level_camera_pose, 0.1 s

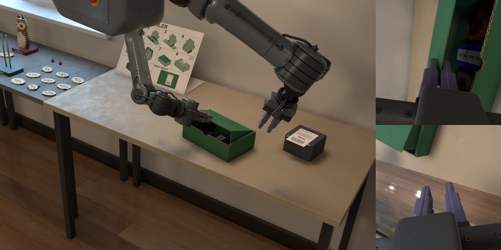R 295 760 1341, -30 91 30, 91 37 -19, 22. L 115 853 1544, 83 43 35, -32 89 -34, 8. Base. Camera 973, 2 50 87, 100 -5 0
R574690585470591530591537481022 L529713636583543535468589466008 B500500500

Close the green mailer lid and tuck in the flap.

L527713635583544534467589467036
